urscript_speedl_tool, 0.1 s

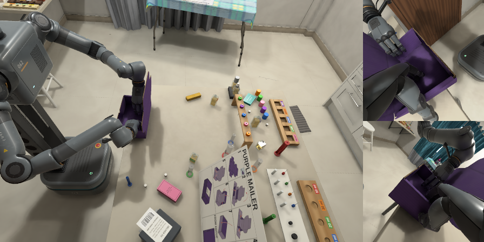R -186 903 588, 15 98 16, 1 -17 99, 15, tips 17 36 120, 25 68 124, 6 68 124, -14 67 121. L -191 905 795, 2 94 33, 0 -33 94, 95, tips 17 9 123, 29 -102 125, 6 -103 124, -18 -102 121. Base. Camera 941, 5 80 60, 100 -6 0

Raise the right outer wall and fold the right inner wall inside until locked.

speedl(in_tool([-0.003, -0.015, -0.001, -0.18, -0.08, 0.05]), a=5) # right
rq_move(254) # right
set_thumb([0.000, 0.000, 0.000]) # right
set_index([0.000, 0.000, 0.000]) # right
set_middle([0.000, 0.000, 0.000]) # right
set_ring([0.000, 0.000, 0.000]) # right
speedl(in_tool([0.000, 0.000, 0.000, 0.00, 0.00, 0.00]), a=5) # left
rq_move(0) # left
set_thumb([0.000, 0.000, 0.000]) # left
set_index([0.000, 0.000, 0.000]) # left
set_middle([0.000, 0.000, 0.000]) # left
set_ring([0.000, 0.000, 0.000]) # left
set_base([0.000, 0.000, 0.00])
